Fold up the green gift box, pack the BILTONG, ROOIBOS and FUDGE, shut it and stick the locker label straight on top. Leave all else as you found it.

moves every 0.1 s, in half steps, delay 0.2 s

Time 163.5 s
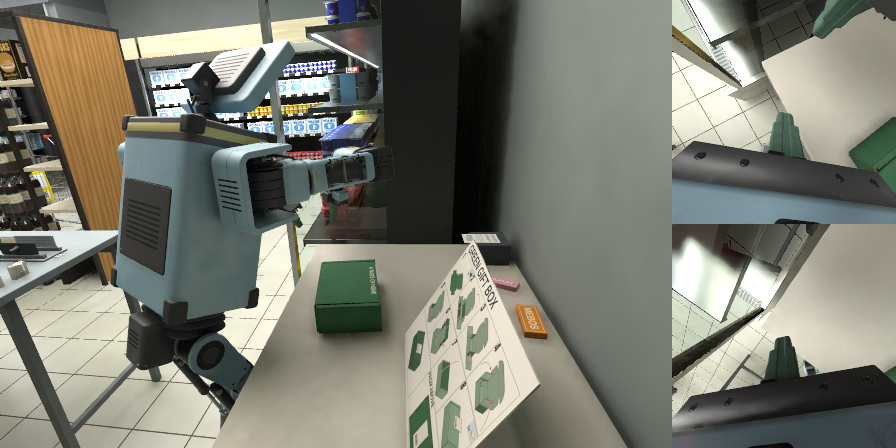C520 R488621580487598516562520424000e524553501 L459618564533591527565500424000e394554608

hold
hold
hold
R532498488509522494540
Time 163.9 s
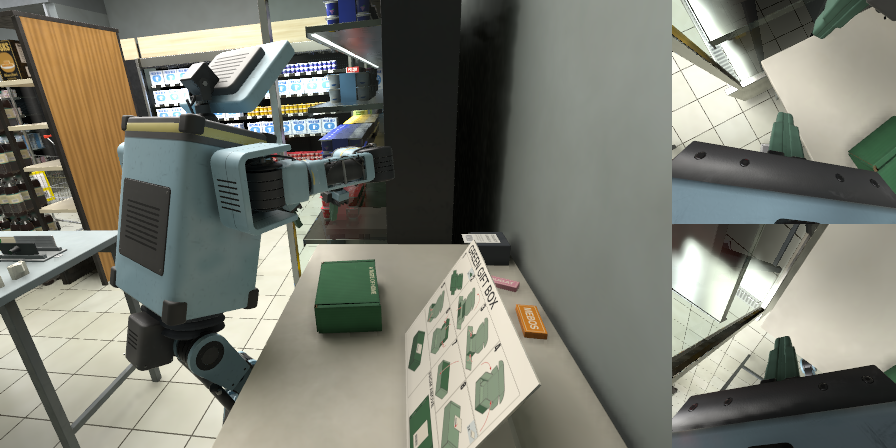C520 R488621580487598516562520424000e524554501 L458618563533590527564500424000e394554608

R566498477518544489540
R579498472522552488540
R579500472522552488530
R578498472521552486500
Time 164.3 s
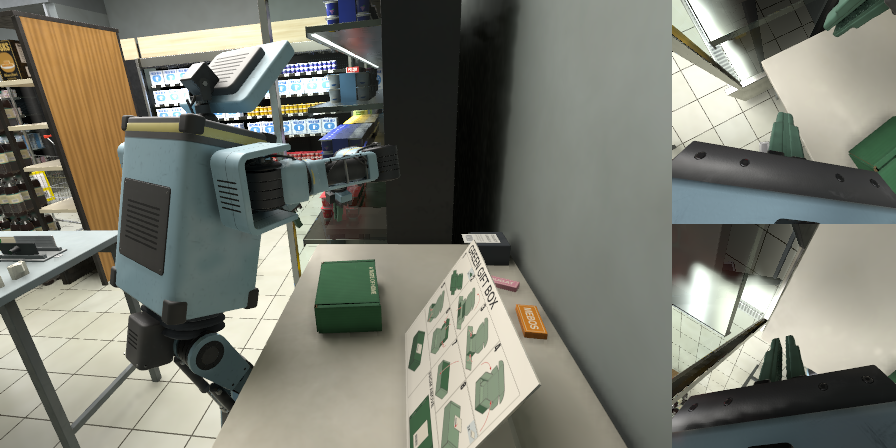C520 R495621577495597524550523417014e528552495 L458617563533590527564500424000e394554608

R578498472521552486500
R578498472521552486500
R578498472522552488500
R578498472522552488500
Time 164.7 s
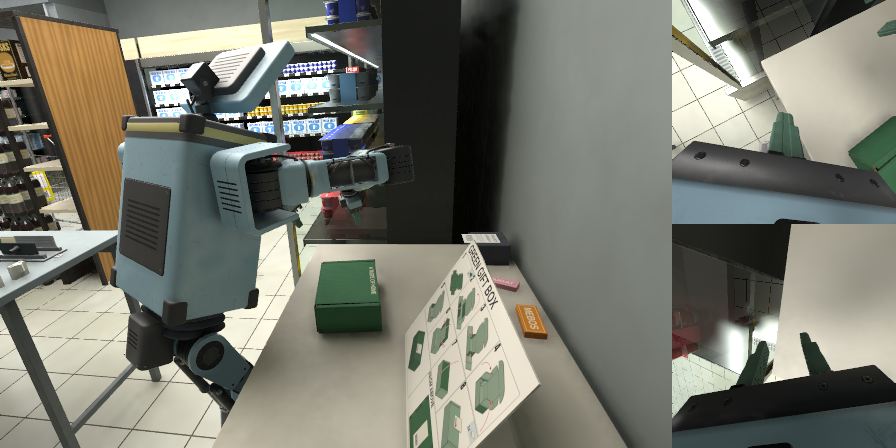C520 R512621571516591538518535408044e534552482 L458617563533590527564500424000e394554608

R578500472521552486500
R578500472521552486500
R578498472521552486500
R577498470521552486500e502512491
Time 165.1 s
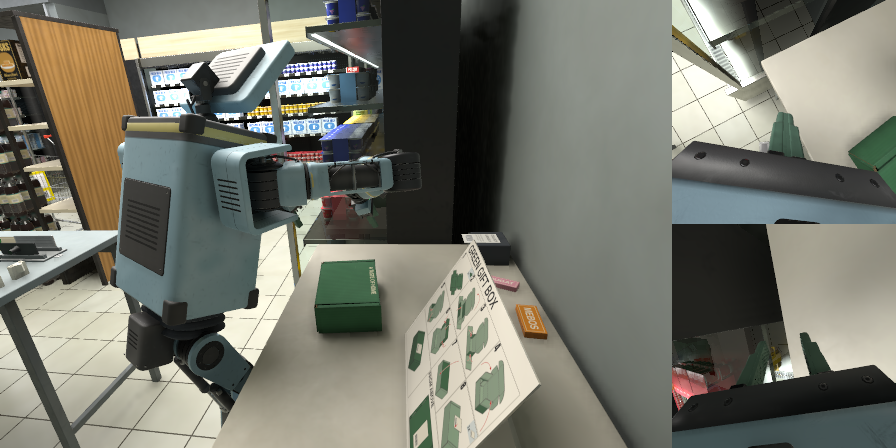C520 R529620565540582541486550414044e537555474 L459617563533590527564500424000e394554608

R577498470522552488500
R578498472522552488500
R578498472519552487500
R576498473519552487500
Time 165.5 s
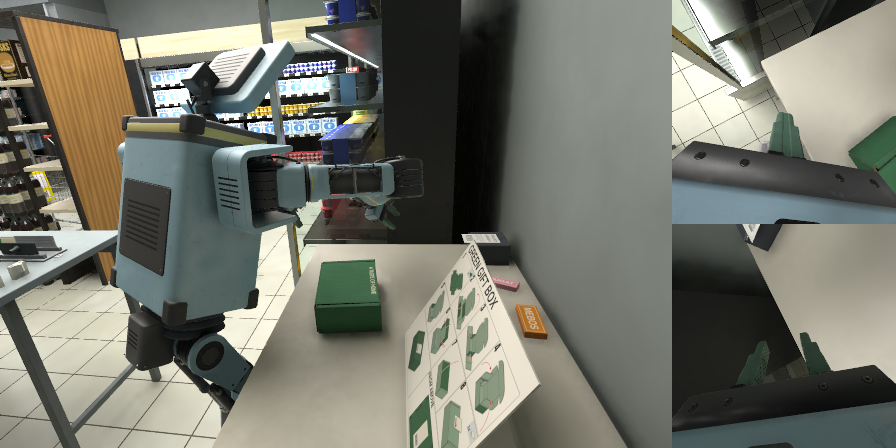C520 R547620559562571533461565435044e537558471 L458618563533590527564500424000e394554608

R575500471521552486500
R577498470521552486500
R576498473521552486500
R576498473521552486500e489510530
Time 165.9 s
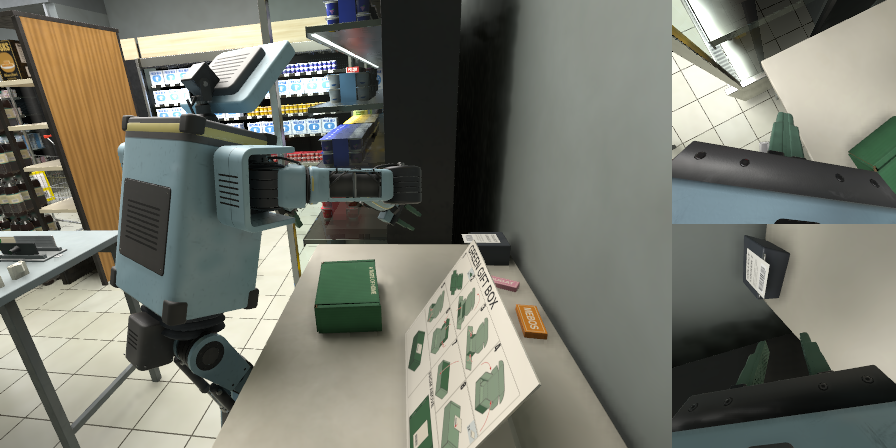C520 R564620553578560515447577465044e536563473 L459617563533590527564500424000e394554608

R573500471520548489500e488496534
R570496474515536492500e492492525
R561496478509522494500
R539502484505512497500
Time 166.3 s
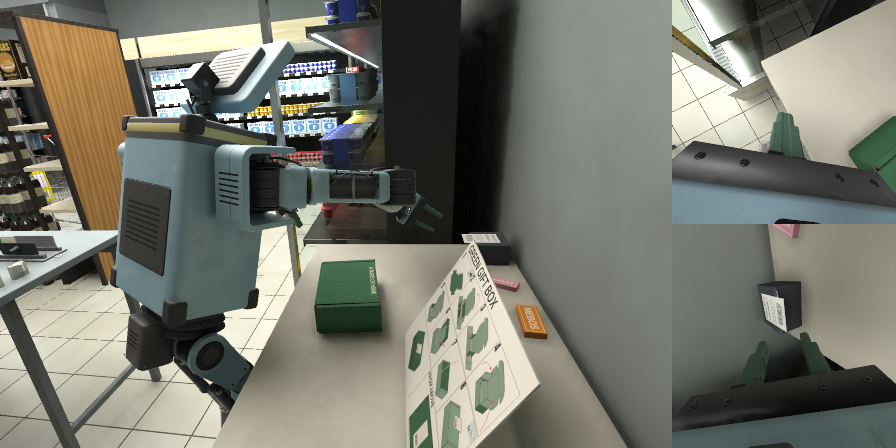C520 R581619547585552491448585499044e534565479 L459617563533590527564500424000e394554608

R521500493
R508500498
R502500500500500500500
hold
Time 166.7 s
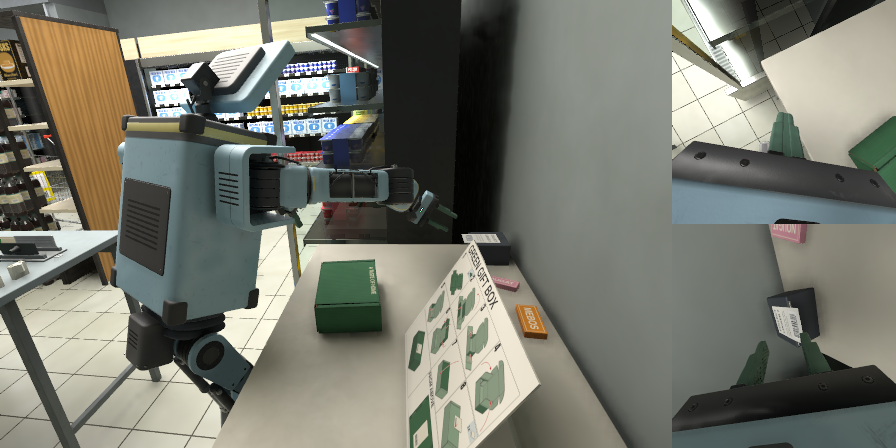C520 R591619543585550484451586510044e533565481 L459618563533590527564500424000e394554608

R500500500
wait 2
R511518503
R522536507500496500500e492510518
R527544508e489508523
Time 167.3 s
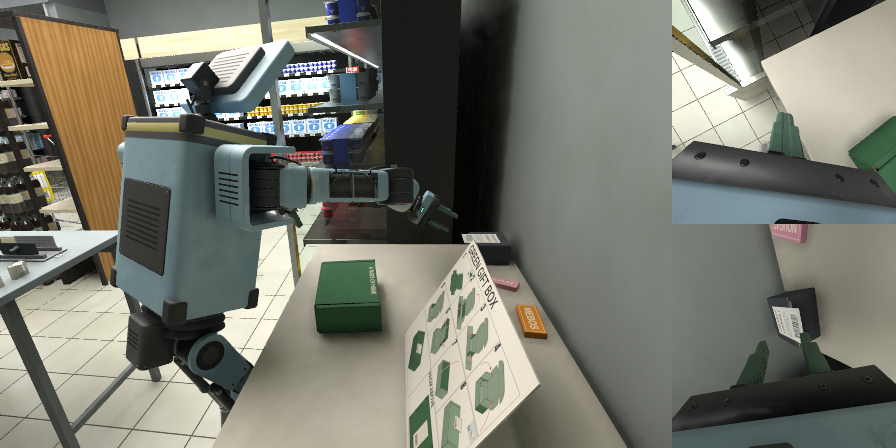C520 R591619543585550484451587510044e533565481 L459617563533590527564500424000e394554608

R529538509500496498500
R533532502
R540522494
R535510493
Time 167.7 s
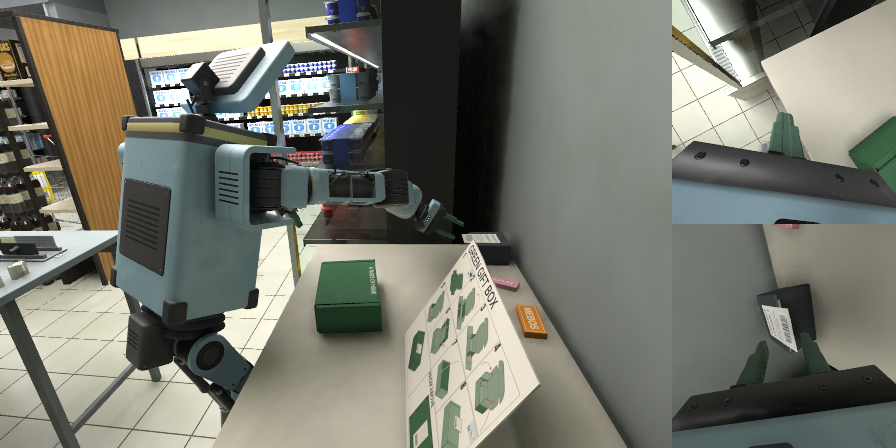C520 R597628545586550486451587508044e531568485 L459618563533590527564500424000e394554608

R522504497
R510502499
R504500499
hold
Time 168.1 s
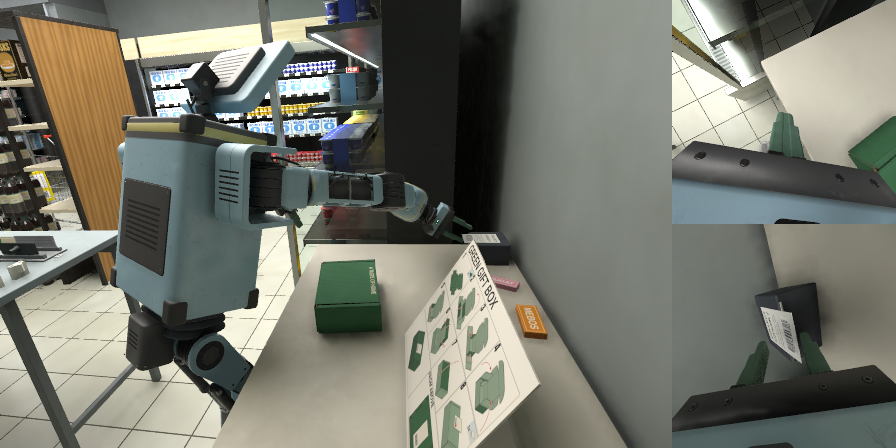C520 R604631544586550486451587508044e529570488 L459617563533590527564500424000e394554608

R500500500500500500460
R500500500500500500460
R500500500500500500462
hold
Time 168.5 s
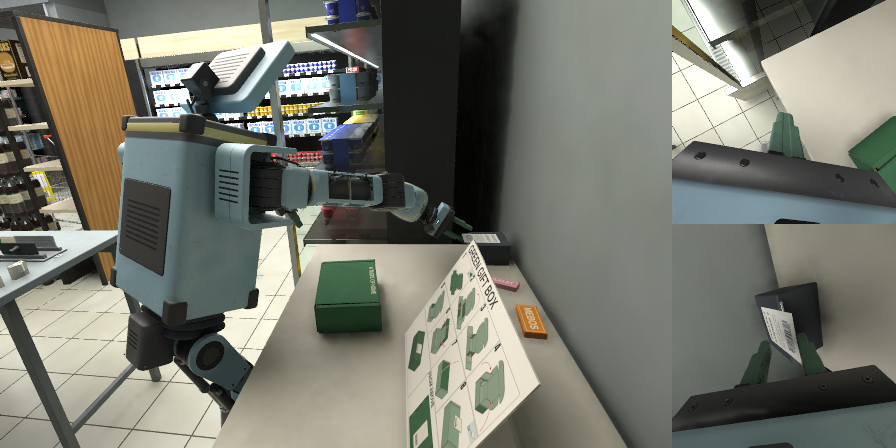C520 R604631544586550486451587508031e529570488 L459617563533590527564500424000e394554608

hold
hold
hold
R502492500
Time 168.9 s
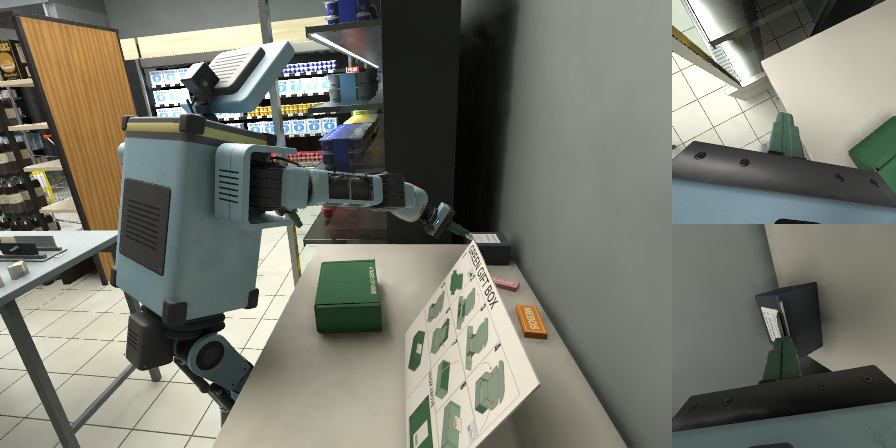C520 R604631544586550486451587508000e529570488 L459618563533590527564500424000e394554608

R504482499
R508472498
R510466498
R510458498
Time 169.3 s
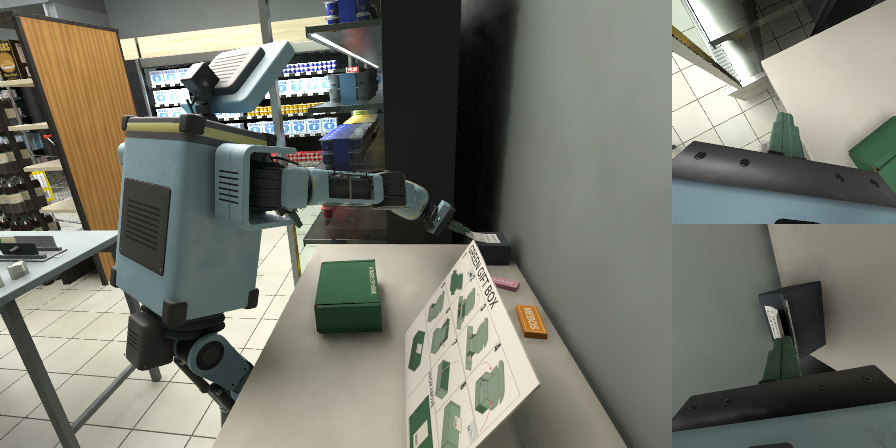C520 R605628544586550486451587508000e530569487 L458617563533590527564500424000e394554608

R508452500
R504438501
R500432500
R496438499
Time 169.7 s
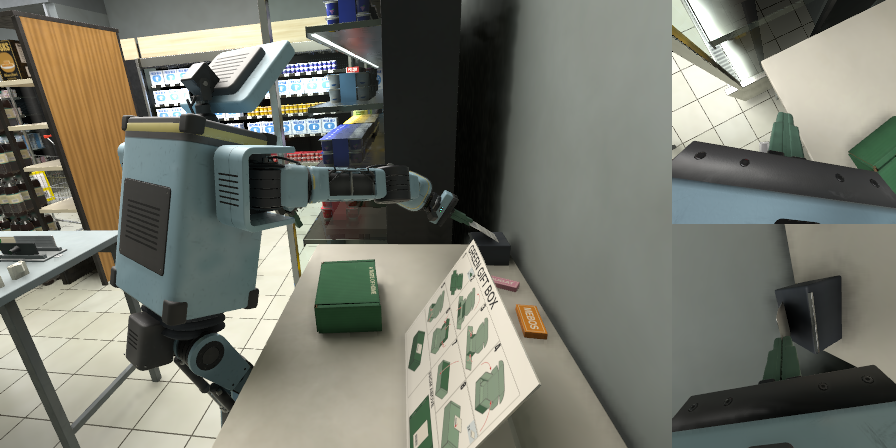C520 R607618544586549486451587508000e532564485 L459617563533590527564500424000e394554608

R492452502
R494470501
R498484500
R500494500
